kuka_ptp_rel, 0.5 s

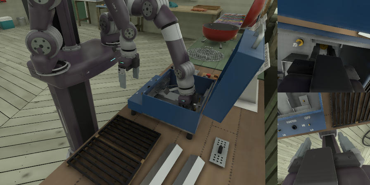R joints -43 15 24 117 0 24 43, 286 23 207, 0 0 -100, 0 -100 0, 94. L joints -13 56 19 73 -11 17 23, 573 85 77, 26 0 -96, 0 -100 0, 27. Torso joints 725. Base. Camera 676 -523 594, -44 70 -56, 85 53 0

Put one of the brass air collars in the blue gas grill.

L: PTP_REL {A1 0.02, A2 0.77, A3 0.24, A4 -0.49, A5 -0.46, A6 -0.51, A7 0.46}
L: GRIP(39.9)
